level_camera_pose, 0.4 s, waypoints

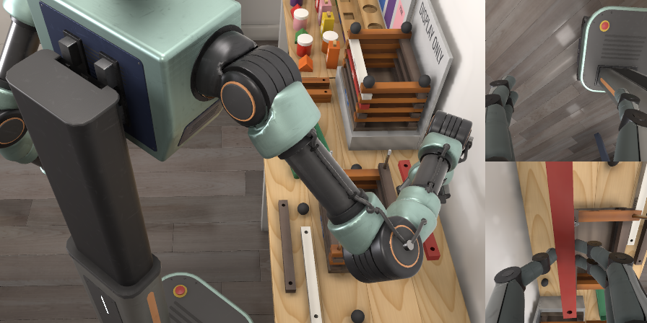R 395 1030 733, 0 100 -1, -100 0 -6, 17, tips 0 -18 145, 12 16 146, -12 16 146. L -434 1367 910, 0 100 0, 78 0 -63, 126, tips 0 75 145, 12 -74 147, -12 -74 147. Base. Camera 2044, 1 77 64, 100 -1 0
R599758433500600499400500494017t500500500i500500500m500500500 L391842477500600500578500437126t500500500i500500500m500500500 B500500500

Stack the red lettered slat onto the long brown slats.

R565758439500600500400500497002t500528485i500476489m500478490
